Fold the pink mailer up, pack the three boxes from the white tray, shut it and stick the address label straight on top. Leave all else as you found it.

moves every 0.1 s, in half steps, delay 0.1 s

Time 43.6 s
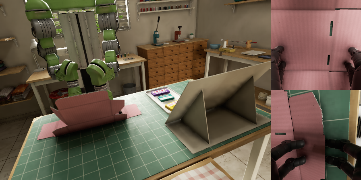C524 R404608436505598480474521594039t519473631i518528630m482527631r482472631e352566504 L448606414500600498596500527126t519575646i518426647m482426647r482574646e449566488

R508468469492500496500 Lm500501500
R508462474490500497500 Lr500498501
R508460474489500498500 Lt499489504
R510462469486500497500
R511466464482500496500i500497499m500497498
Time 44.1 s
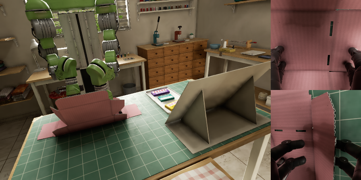C524 R406601428507596473475528593041t519473631i518530631m482530632r482472631e355565501 L448606414500600498596500527126t519575646i518426647m482426646r482574646e449566488

R512472462476500494500i500496499m500495498 Li500523506
R511478460474500492500 Lr500498501
R511488460476500494500i500495498m500494497
R512498462478500493500i500495498m500493497
R509506467479500495500i500495498 Lt499489503
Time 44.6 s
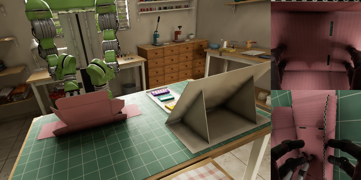C524 R409594419512589456476546586042t519472631i518530632m482531632r482472631e355567501 L448606414500600498596500527126t519575647i518426647m482426646r482574646e449566488

R507510472482500496500i500496499
R507510478486500497500m500495500
R507508483490500497500
Ri500499500m500498500
R502506495i500501501m500499501 Lm500502501
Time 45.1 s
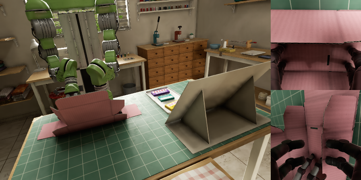C524 R411595412516581443478559578037t519473631i518526630m482526629r482472631e354570503 L448606414500600498596500527126t519574646i518426647m482426646r482574646e449566488

Ri500502501m500500501 Lt499489504
Ri500503501
Ri500503501m500501501 Lr500499501
R498502505507500502500i500503501m500502502
R491498529522500507500
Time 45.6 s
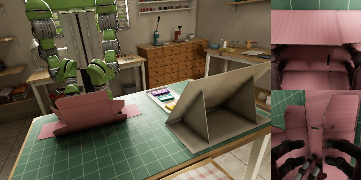C524 R411595411516580442479560577038t519473631i518527630m482525629r482472631e354570503 L448606414500600498596500527126t519575646i518426647m482426647r482574647e449566488

R484492550536500511500i500502501m500503502 Lr500498501
R482482564545500514500i500500501m500503502 Lt498489504i500523505
R472474557546500509500i500499500m500502501
R448468527544500497500m500501500
R424470489538498486500m500500499
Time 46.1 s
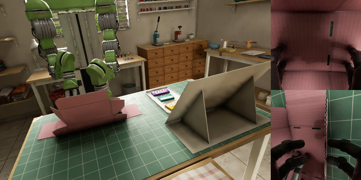C524 R407592423510593465475537590040t519473631i518529631m482528632r482472631e356564499 L448606414500600498596500527126t518575647i518426646m482426647r482574647e449566488

R410476458532496478500 Li500522506
R411490436533496473500
R422504424535494468500
R439520418535494462500
R461538414528494454500 L502536512500504494500t499490503
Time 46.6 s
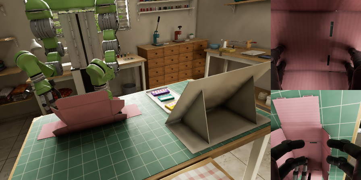C524 R385587415531595500475508597039t519473631i518528631m482528631r482472631e356555486 L448606414501600498596500527126t518575647i518426646m482426647r482574647e449566488

R481542428519498459500 L502536512497504492500i500522507
R492524460509500478500 L502536512495504493500r500498500
R500508489 L502536512495504493500m500502500
L503536514497504491500m500501500
L502536512497504491500m500499500
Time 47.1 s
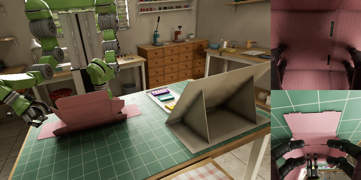C524 R379593401556582516473499596039t519473631i518528631m482528631r482472631e351554467 L448605414501600494596501527126t518575646i518427647m482427647r482573647e449568490

L502536512495504491500r500501500
Lm500499500r500502500
hold
L501538510500504494500
hold
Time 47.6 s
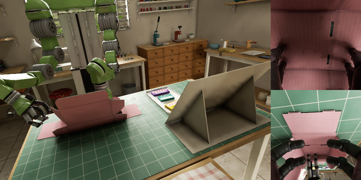C524 R380593402555582515473500596039t519473631i518528631m482528631r482472631e351554467 L448605414502600490596500527126t518575646i518426647m482426647r482574647e448569492

Li500521506
hold
Lt500489504
R504502499
hold
Li500520506
Lt499489504
